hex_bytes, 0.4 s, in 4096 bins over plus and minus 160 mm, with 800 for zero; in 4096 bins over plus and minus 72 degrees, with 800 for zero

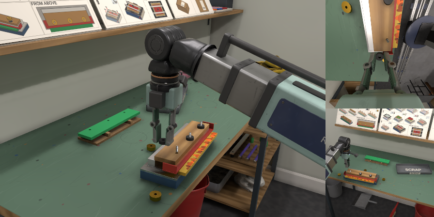R 12 348 709, 1 100 0, 90 0 -44, 21. Base. Camera 469, 1 36 93, 100 -3 0

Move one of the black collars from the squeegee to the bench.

5EF689ACD8057F7800D78800800800
